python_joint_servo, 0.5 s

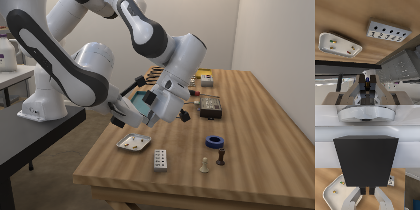R joints 21 27 14 111 -152 18 -34, 607 35 121, 75 40 -53, 51 -86 8, 6. L joints -7 43 36 90 5 68 -129, 625 45 109, -41 -33 -85, 51 -86 9, 9. Camera 832 -712 443, -22 91 -34, 97 25 3
right.servo_j([0.371, 0.467, 0.241, 1.937, -2.658, 0.310, -0.597])
right.gripper.move(0.006)
left.servo_j([-0.116, 0.746, 0.628, 1.578, 0.093, 1.192, -2.244])
left.gripper.move(0.009)

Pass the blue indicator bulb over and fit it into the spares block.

right.gripper.move(0.005)
left.servo_j([-0.116, 0.757, 0.623, 1.554, 0.088, 1.207, -2.248])
left.gripper.move(0.016)
